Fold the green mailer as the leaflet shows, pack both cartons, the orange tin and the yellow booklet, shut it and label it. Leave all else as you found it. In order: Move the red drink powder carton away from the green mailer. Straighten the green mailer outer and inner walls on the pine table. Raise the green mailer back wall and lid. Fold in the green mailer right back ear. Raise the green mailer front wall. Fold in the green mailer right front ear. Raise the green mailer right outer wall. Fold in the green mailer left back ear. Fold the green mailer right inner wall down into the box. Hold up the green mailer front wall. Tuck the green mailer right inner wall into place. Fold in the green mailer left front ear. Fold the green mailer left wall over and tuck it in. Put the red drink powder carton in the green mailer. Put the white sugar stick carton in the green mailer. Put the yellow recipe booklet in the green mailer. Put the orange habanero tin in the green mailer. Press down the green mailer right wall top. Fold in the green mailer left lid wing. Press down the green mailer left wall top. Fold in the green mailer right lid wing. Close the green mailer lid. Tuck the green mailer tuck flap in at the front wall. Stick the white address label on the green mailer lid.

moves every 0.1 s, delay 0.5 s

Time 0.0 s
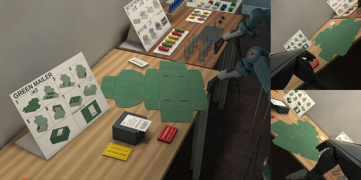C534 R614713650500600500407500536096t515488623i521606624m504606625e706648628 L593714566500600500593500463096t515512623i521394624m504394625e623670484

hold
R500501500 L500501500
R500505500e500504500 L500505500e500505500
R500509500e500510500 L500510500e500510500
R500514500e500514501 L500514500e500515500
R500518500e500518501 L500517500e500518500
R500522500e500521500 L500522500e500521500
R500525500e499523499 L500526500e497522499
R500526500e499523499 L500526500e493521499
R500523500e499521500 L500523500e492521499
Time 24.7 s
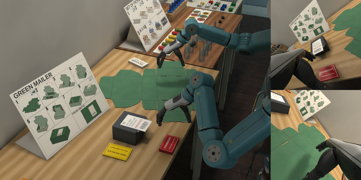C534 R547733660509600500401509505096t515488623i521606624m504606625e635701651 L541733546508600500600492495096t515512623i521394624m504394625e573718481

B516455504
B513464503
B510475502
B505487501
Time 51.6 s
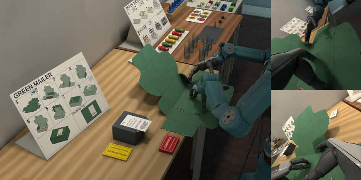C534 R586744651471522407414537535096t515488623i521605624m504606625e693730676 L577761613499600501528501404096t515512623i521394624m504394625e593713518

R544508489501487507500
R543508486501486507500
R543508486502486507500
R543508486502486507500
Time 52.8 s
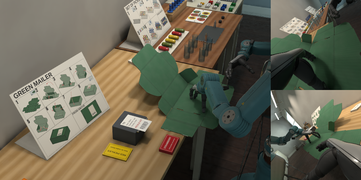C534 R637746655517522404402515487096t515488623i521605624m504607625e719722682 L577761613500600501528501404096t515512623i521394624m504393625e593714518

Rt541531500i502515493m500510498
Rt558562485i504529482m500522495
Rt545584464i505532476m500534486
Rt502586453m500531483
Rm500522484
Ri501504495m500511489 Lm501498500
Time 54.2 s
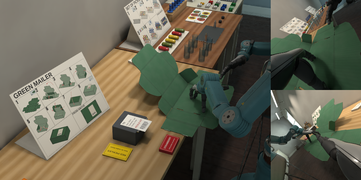C534 R637746655517522404402516486030t557603575i527643597m504653602e719722682 L577761613499600500527501404096t515512623i521394624m504394625e593714518

R511526455496504503500 L488501507500519499500
R500535460496502503500t499500500 L488501507501519500500
R485535466496501502500t497501500 L488503508501519500500
R472529471496501502500e467518497 L488505507500518500500
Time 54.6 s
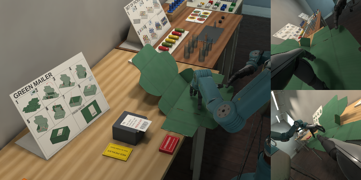C534 R644752636510519402401512492029t556604574i527643596m504653602e729722667 L574757615500600499507499400096t515512623i521394624m505392626e587709521

R461517476t499500500e464517510 L491510505500513500500
R455506481e464514514 L495514503500507501500
R466489489503499499500e479507517 L499512500
R485475498504497497500t501500500 L500509498m499499500
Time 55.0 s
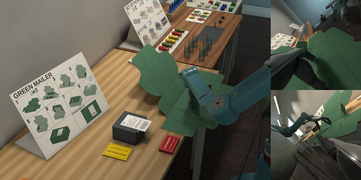C534 R648763617504513401400507497030t557603574i527643596m504653602e731724651 L569758618500600500479500402096t515512623i521394624m504393626e583705527

R493468506505496497500i500499501
R491466510506495497500i500499502
R486467512506495497500 L500510498497500500500
R483468514505495497500i502501500 Lm499498501
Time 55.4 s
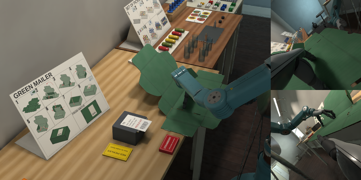C534 R633770606503509400400504497029t554604574i527643596m504653602e716731652 L565760620500600501460501408096t515512623i521394624m505394625e581705535

R481469514504496497500i502502498 L501514497t501498501
R480470515504496498500i503501498 Lt501497501
R476477516504495498500i505502497 Lm499497501
R471487518505495498500i505504495m500499502 Lt501496502i501499500m498496501
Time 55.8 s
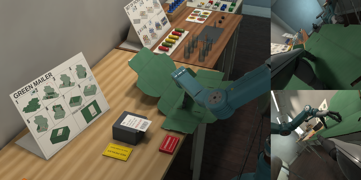C534 R628759607509515402401510492028t556604574i525642598m504653602e715730662 L565760621500600503460502408096t515514622i521394624m505395625e581705534

R467497519505495498500i504505494m503501499 Lt502496502
R466504519505495498500i500504495 Lm499496501
R469511517505496498500i500503496m505509492 Lt503497501m502496501
R476517515505496497500i499503497m503508492
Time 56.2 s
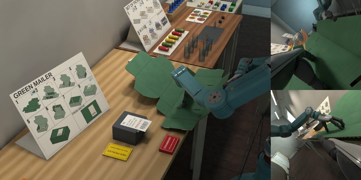C534 R622747612517521404402516486027t556604574i522639602m504653602e709729672 L565759621500600503460502408096t514515622i521395624m505396625e581704535

R485514510504497498500m501509490 Lm503501501
Rm498511488 Li500499500m503502501
Lm504503501
R497502502m493515486 Lt502499501
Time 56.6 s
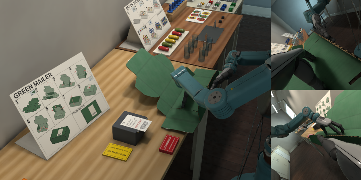C534 R612746618526526407405523480024t556604574i528642599m503644611e694729678 L565761620500600502460502408096t515511623i521394624m501391625e581705535

R506493497498502500500m492516484 Lm504504501
R519482492496503502500m491516482 Lm504504501
R533483496496501501500m491513483 Lt502499500m504505501
R540490504497498499500m492507489 Lm504506501
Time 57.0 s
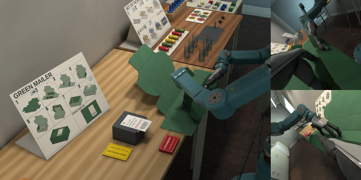C534 R606750622532529410407526475024t555604574i527644596m513642613e685728679 L565761621500600503460502408096t515511623i522395624m502390625e581705534

R541499515498495497500m494506490
R540505524499493497500m497505491 Lm503507502
R536507532499491496500m501501498 Lt501498501m503507502
R531507538499490496500m504496506
